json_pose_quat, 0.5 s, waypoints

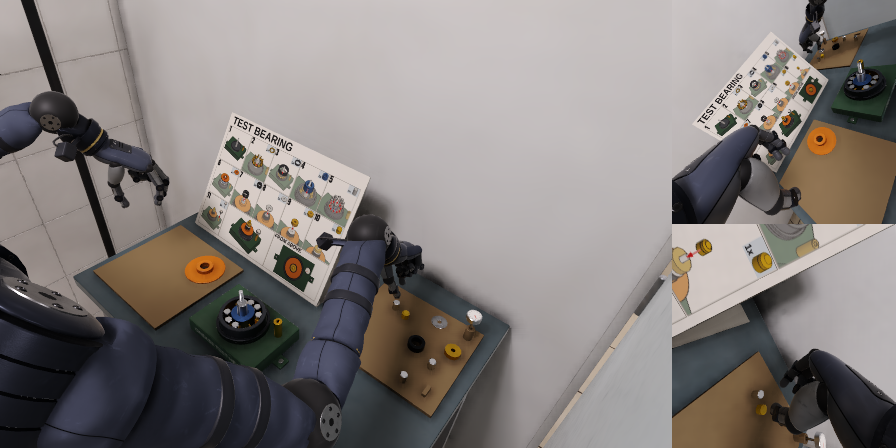R 664 -329 909, 3 -34 -94, 99 13 -1, 13, tips 15 27 124, 15 67 125, 6 44 74, -10 40 66, -21 39 59. L 485 195 1014, 0 0 -100, -77 63 0, 47, tips 15 -16 125, 24 -78 126, 7 -78 125, -10 -40 66, -21 -39 59. Base. Camera 20 -510 1568, 70 37 -62, 51 -86 6
{"right": {"position": [0.664, -0.329, 0.909], "rotation": [0.126, 0.648, 0.742, -0.117], "gripper": 0.013, "thumb": [0.015, 0.027, 0.124], "index": [0.015, 0.067, 0.125], "middle": [0.006, 0.044, 0.074], "ring": [-0.010, 0.040, 0.066], "little": [-0.021, 0.039, 0.059]}, "left": {"position": [0.485, 0.195, 1.014], "rotation": [0.000, 0.429, -0.903, 0.000], "gripper": 0.047, "thumb": [0.015, -0.016, 0.125], "index": [0.024, -0.078, 0.126], "middle": [0.007, -0.078, 0.125], "ring": [-0.010, -0.040, 0.066], "little": [-0.021, -0.039, 0.059]}, "base": [0.000, 0.000, 0.000]}

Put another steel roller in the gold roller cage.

{"right": {"position": [0.665, -0.329, 0.860], "rotation": [0.130, 0.648, 0.741, -0.116], "middle": [0.006, 0.044, 0.075], "ring": [-0.010, 0.040, 0.065]}, "left": {"position": [0.484, 0.195, 1.014], "index": [0.024, -0.077, 0.126], "ring": [-0.010, -0.041, 0.066]}}
